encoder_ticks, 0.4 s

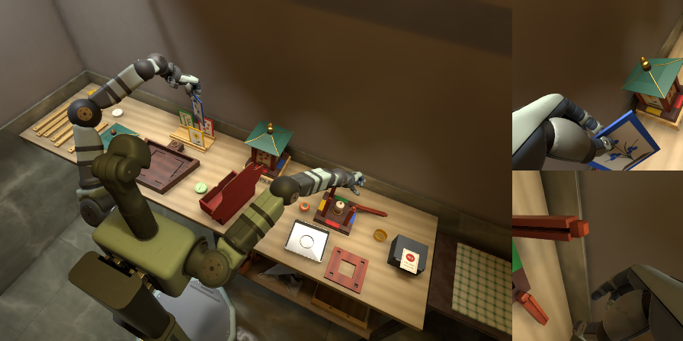R joints 116 15 -20 59 6 -6 -34, 676 -523 167, 4 -63 -78, 100 2 3, 20, tips 12 17 105, 13 62 106, 6 37 62, -8 34 55. L joints 150 26 40 69 37 -49 -42, 585 180 430, -6 -21 -98, -93 37 -2, 0, tips 12 -33 104, 14 -46 105, 6 -36 59, -8 -34 53. Torso joints 729. Base. Camera -171 -428 1204, 56 25 -79, 44 -90 3
3371,2213,1825,2717,2112,1974,1666,20,12,17,105,13,62,106,6,37,62,-8,34,55,3750,2341,2501,2837,2472,1488,1566,0,12,-33,104,14,-46,105,6,-36,59,-8,-34,53,729,0,0,2048

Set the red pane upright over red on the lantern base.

3530,2156,1847,2876,2139,1945,1708,11,12,22,104,13,56,105,6,37,61,-8,34,55,3750,2341,2501,2837,2472,1487,1566,0,13,-36,104,14,-44,105,5,-36,59,-9,-34,54,729,0,0,2048
